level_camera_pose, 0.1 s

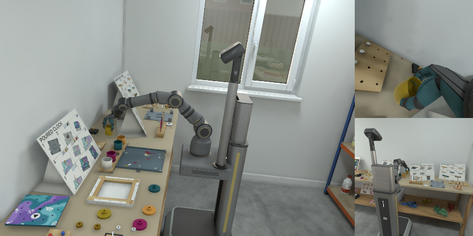R -372 718 1677, 0 100 1, -83 -1 56, 45, tips 13 9 104, 18 66 105, 3 67 105. Base. Camera 1625, 3 34 94, 100 -9 0
R407679669500600501417499556045t500500500i500500500m500500500 B500500500

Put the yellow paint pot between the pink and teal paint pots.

R410671662500600501410499544030t501521497i499486498m501491498
